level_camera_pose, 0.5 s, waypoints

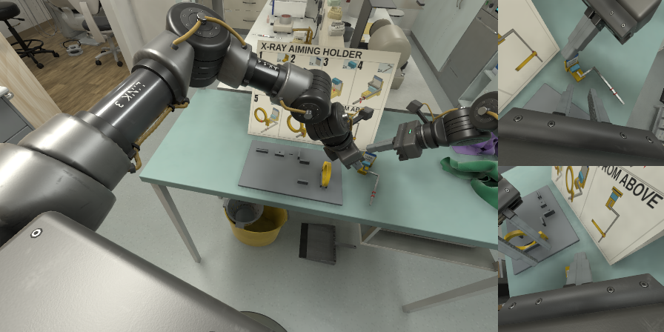R 368 479 474, -61 70 37, 51 0 86, 0. L 300 477 423, 62 77 14, 20 1 -98, 28. Camera 548, 0 76 64, 100 0 0
R592620368439570537551500586000 L575619356562577514520501402028

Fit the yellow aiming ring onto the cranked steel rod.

R592621368439570537552500585000 L569616357552578535556500417028
